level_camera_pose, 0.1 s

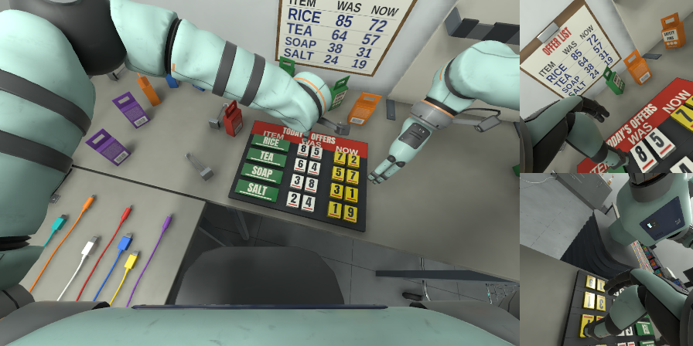R 275 388 204, 0 100 1, -72 0 -69, 59, tips 13 3 105, 18 76 105, 4 75 105. L 124 401 337, 12 99 3, -25 6 -97, 61, tips 13 -1 105, 18 -75 106, 4 -75 105. Base. Head 0 54. Camera 501, 0 89 45, 100 0 0
R569597301500600501428500431059t500500500i500500500m500500500 L531600334512599503475506403061t500500500i500500500m500500500 B500500500 E500500

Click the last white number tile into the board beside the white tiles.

R567593301500600500408500461059 L516593335509600502475504403061t500499500
